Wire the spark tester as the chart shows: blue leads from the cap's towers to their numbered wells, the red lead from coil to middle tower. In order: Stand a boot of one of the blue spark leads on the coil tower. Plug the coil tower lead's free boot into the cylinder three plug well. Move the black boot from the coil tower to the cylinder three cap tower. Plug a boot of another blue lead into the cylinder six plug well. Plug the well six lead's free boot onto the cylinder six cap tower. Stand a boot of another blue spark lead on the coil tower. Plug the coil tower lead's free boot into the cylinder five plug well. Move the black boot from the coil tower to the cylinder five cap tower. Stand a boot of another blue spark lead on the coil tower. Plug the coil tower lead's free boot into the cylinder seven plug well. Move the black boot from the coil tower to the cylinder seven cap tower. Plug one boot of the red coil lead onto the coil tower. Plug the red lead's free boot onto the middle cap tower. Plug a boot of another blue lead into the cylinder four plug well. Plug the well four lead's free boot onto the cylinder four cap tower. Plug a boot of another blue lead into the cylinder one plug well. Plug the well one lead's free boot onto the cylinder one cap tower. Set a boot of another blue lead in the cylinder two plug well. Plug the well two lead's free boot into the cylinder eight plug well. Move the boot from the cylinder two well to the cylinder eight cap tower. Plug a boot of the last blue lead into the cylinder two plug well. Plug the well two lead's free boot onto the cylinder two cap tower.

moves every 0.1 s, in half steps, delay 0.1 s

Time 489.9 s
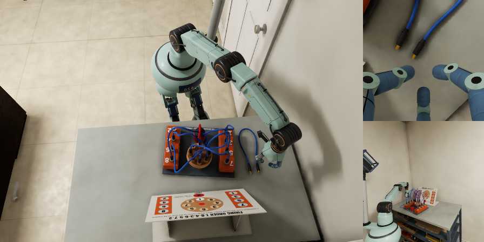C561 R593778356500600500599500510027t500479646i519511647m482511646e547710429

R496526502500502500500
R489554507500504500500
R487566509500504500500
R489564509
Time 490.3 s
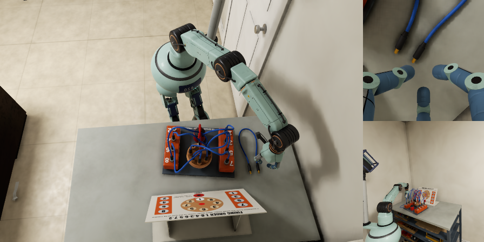C561 R592784356500600500600500509027t500479646i519511647m482511646e547709429

R493564505500502500500
R496562502
R498546500
R500530500
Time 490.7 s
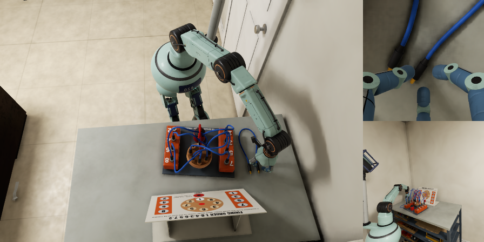C561 R590798358500600500600500507027t500479646i519511647m482511646e547711428

R500520500
R500514500
R500508500
hold
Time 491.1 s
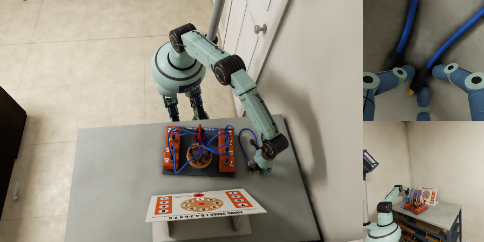C561 R591802358500600500600500507027t500479646i519511647m482511646e547713428

hold
Rt500505500i496498500m504498500
hold
Rt500505500m504498500
Rt500499500i496498500m504498500
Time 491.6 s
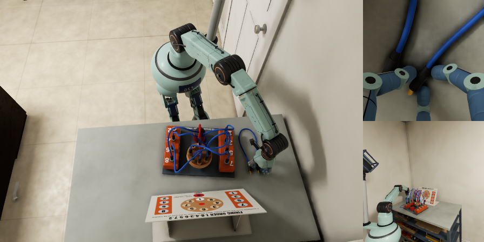C561 R591802358500600500600500507022t500482647i517510646m483510646e547713428

Rt500499500i496498500m499500500
R500506500i496498500m499500500
Ri496497500
Rt500508497i491495495m510494495
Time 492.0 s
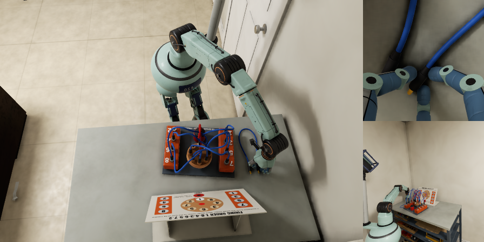C561 R591802358500600500600500507019t500481647i513508647m484509646e547713428

Rt500523487i474485480m528484481
Rt500534476i463478463m538478464
Rt500536473i464476459m535478463
Rt500535474i465477461m531478466
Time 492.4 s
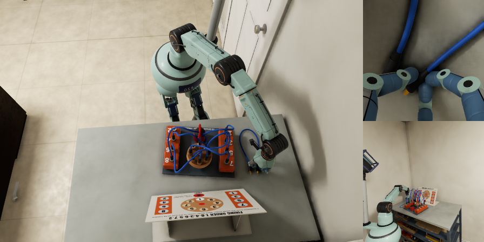C561 R590803357500600500600500507007t500484645i507507644m494506642e547713428

hold
Rt500534475
hold
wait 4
R500488502
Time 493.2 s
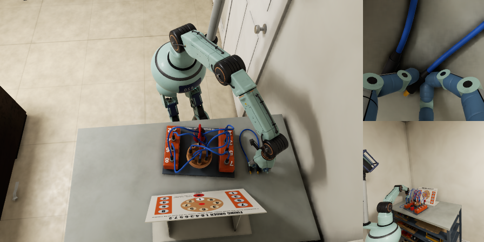C561 R590803357500600500600500507006t500485644i506507643m496507641e548713428

R500472502500502498500
R500452504498504498500t500530480i469479469m526480473
R497436508496504498500t500525485i474482477m521483481
R497416514496506496500i475482477
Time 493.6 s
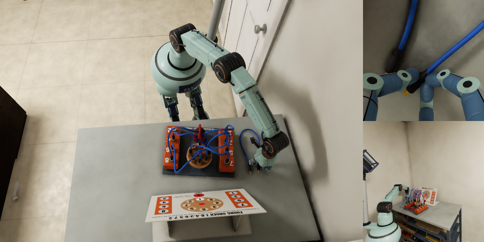C561 R590797358501600500600499506006t500485645i506507643m496507641e547709429

R496402518497510492500
R496394520495516489500t500527483i473481474m523482478
R496388522493520487500t500525485i474482477m521483481
R493386525492524483500
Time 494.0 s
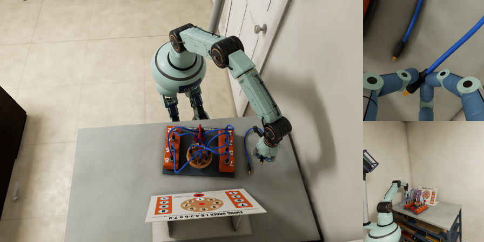C561 R590777361506600495600494498006t500485645i506507644m496507642e542692436

R493382527490528479500
R493382529490528477500
R493382529493530473500
R493384529495530473500
